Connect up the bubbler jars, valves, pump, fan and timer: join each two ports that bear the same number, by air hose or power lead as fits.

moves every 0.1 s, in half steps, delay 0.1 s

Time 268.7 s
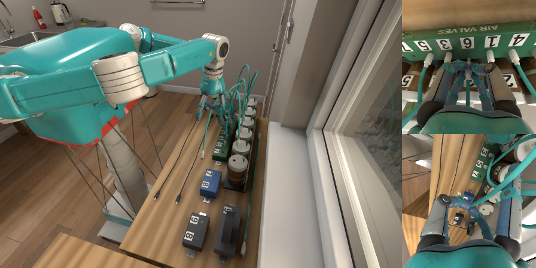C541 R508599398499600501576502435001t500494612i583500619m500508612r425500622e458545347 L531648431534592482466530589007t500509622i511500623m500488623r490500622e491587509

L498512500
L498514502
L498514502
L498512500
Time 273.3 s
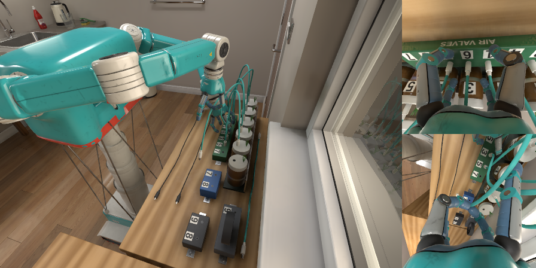C541 R508599398499600501576502435001t500494612i583500619m500508612r425500622e458545347 L524648435534592478468534588082t500552624i543500623m500456624r457500623e487589516

L436464484484504498500
L432466464484504500500e497504503
L430468445484504500500t500498500e504512480
L429470433486504499500e508522463
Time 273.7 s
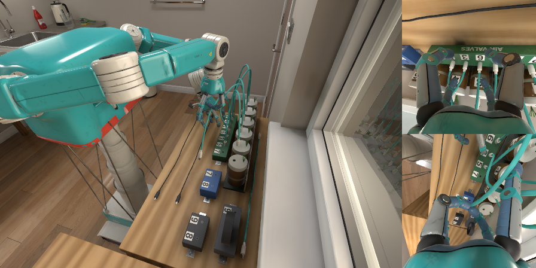C541 R508599398499600501576502435001t500494612i583500619m500508612r425500622e458545347 L510641429533588466470544585074t500544623i543500623m500456624r457500623e486590518

L426470428486504499500e509528451
L426470426486504499500
L428470428484504500500
L428470428484504500500
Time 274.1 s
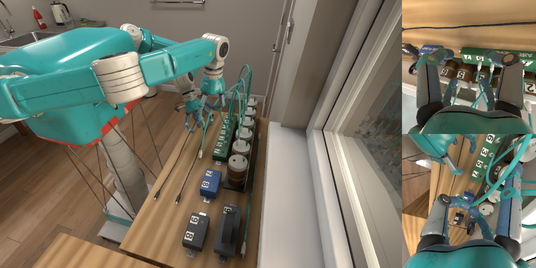C541 R508599398499600501576502435001t500494612i583500619m500508612r425500622e458545347 L494635413532584456473553580073t500543623i543500623m500456624r457500623e488596506

L426472428486504499500
L428472428486504499500
L436474436486504499500
L446476449488504499500
